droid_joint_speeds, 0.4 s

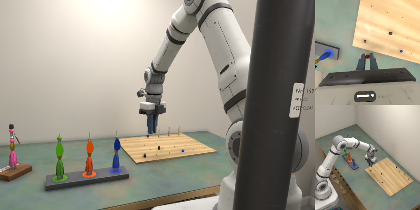R joints -4 30 102 0 48 -22, 591 35 131, 0 -1 -100, 45 -89 1, 12. Torso joints 496. Base. Camera -245 342 376, 92 -36 -15, -35 -93 6

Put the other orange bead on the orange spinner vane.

[-0.42, -0.20, 0.13, 0.01, 0.07, 0.53, 1.00, 0.000, 0.000, 0.000, 0.000]
